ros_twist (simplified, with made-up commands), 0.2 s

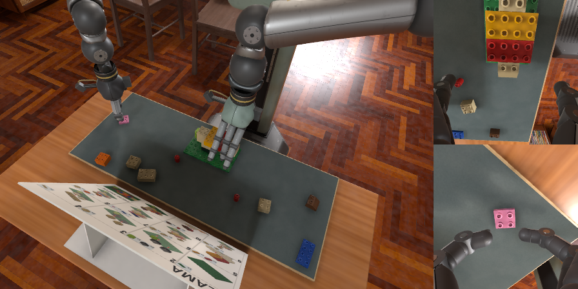R 521 -294 51, 1 0 -100, -73 -68 -1, 29, tips 0 -25 129, 23 103 129, 0 23 131, -23 102 129. L 493 102 129, 1 -1 -100, -100 2 -1, 126, tips 0 73 145, 23 -99 133, 0 -72 147, -23 -102 129. Base. Camera 922 233 688, -55 -23 -80, -45 89 5

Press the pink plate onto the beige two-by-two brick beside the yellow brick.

right_twist: {linear: {x: -0.003, y: 0.003, z: -0.061}, angular: {x: 0.00, y: 0.00, z: 0.00}}
right_gripper: {position: 0.029}
right_thumb: {thumb_x: 0.000, thumb_y: 0.005, thumb_z: 0.000}
right_index: {index_x: 0.000, index_y: 0.000, index_z: 0.000}
right_middle: {middle_x: 0.000, middle_y: -0.008, middle_z: -0.002}
right_ring: {ring_x: 0.000, ring_y: 0.000, ring_z: 0.000}
left_twist: {linear: {x: 0.069, y: 0.117, z: -0.031}, angular: {x: 0.00, y: 0.00, z: -0.65}}
left_gripper: {position: 0.123}
left_thumb: {thumb_x: 0.000, thumb_y: -0.005, thumb_z: -0.001}
left_index: {index_x: 0.000, index_y: -0.003, index_z: 0.002}
left_middle: {middle_x: 0.000, middle_y: -0.009, middle_z: -0.009}
left_ring: {ring_x: 0.000, ring_y: -0.013, ring_z: -0.005}
cmd_vel: {linear: {x: 0.000, y: 0.000}, angular: {z: 0.00}}
